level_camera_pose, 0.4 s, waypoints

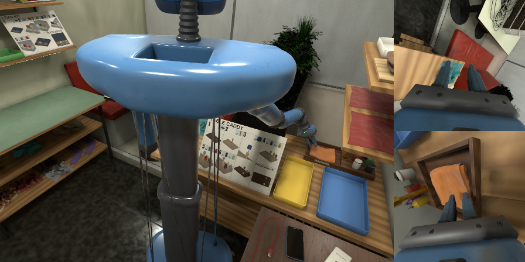R 735 859 1141, 52 81 -29, -71 59 39, 18. L -197 673 1303, 12 79 61, 15 -62 77, 40. Base. Camera 915, 1 56 83, 100 -2 0
R684715535552581471429559539018 L451668576512579561515438577040 B500500500

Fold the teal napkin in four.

R683713536550582472428557539018
